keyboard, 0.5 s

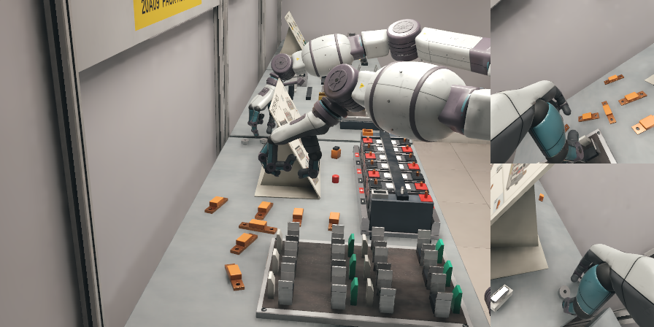R 63 629 2020, 0 100 0, -80 0 -60, 23, tips 22 28 153, 22 88 154, 9 54 91. L 98 488 1205, -3 100 0, 99 3 -14, 22, tips 25 -28 133, 25 -88 135, 8 -55 93. Base. Camera 660, 0 35 94, 100 0 0

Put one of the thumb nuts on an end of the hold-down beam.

R> d2 f24 s2 x6 thumb 0 3 0 index 1 -5 1 middle 0 0 2
